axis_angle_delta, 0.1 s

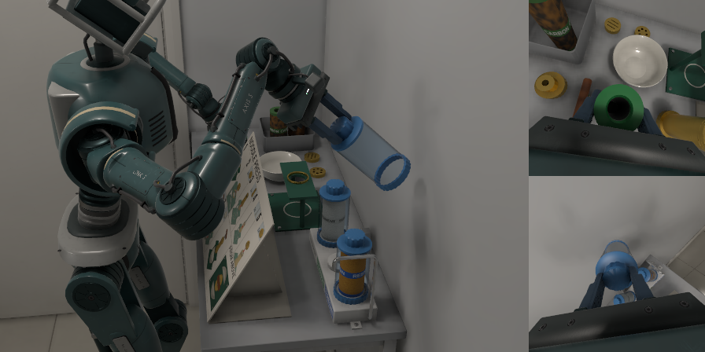R 486 -244 500, 72 4 -69, -43 -75 -50, 43. L 324 447 92, 57 2 -82, 5 -100 0, 57. Base. Camera 267 -1341 1070, 6 85 -52, 100 -8 -1

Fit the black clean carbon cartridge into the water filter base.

right position: 0.0 0.0 0.1; rotation: 0.10 -1.00 -0.01 0.2; gripper: 3.2
left position: 0.8 -1.1 3.4; rotation: -0.03 -0.01 -1.00 2.2; gripper: 4.7
